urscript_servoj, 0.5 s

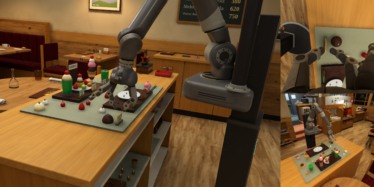R joints -30 22 19 127 -31 34 44, 374 313 93, 10 2 -99, 97 24 11, 15, tips 0 -20 175, 30 124 157, 0 18 178, -30 125 157. Torso joints 785. Base. Camera -181 1108 444, 48 -83 -29, -85 -52 7
servoj([-0.5200, 0.3817, 0.3352, 2.2109, -0.5360, 0.5922, 0.7650])
rq_move(230)
set_thumb([0.000, -0.020, 0.175])
set_index([0.030, 0.124, 0.157])
set_middle([0.000, 0.018, 0.178])
set_ring([-0.030, 0.125, 0.157])
set_torso([0.785])
set_base([0.000, 0.000, 0.0000])

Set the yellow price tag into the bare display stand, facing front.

servoj([-0.5508, 0.4273, 0.3025, 2.2154, -0.5607, 0.5359, 0.8195])
rq_move(229)
set_thumb([0.000, -0.021, 0.175])
set_middle([0.000, 0.018, 0.177])
set_base([0.000, 0.000, -0.0002])
